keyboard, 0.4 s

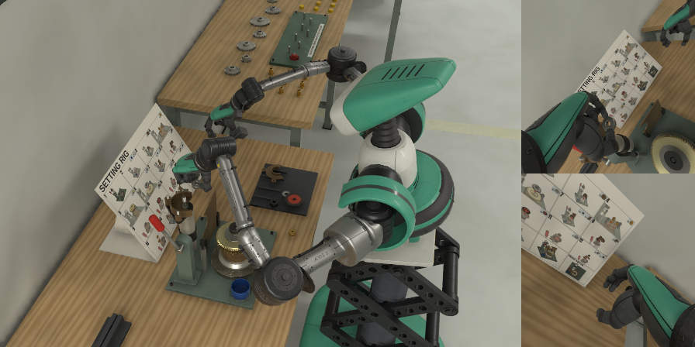R -121 1170 1468, 0 100 0, -96 0 26, 41, tips 15 19 124, 24 75 125, 7 75 125, -10 40 66, -22 39 60. L -161 1020 1072, 0 100 0, 78 0 -63, 13, tips 17 -27 107, 17 -65 108, 6 -45 63, -10 -42 56, -22 -42 51. Base. Camera 1321, 1 67 74, 100 -1 0

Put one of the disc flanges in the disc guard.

R> x1 L> a25 r24 s38 e3 x13
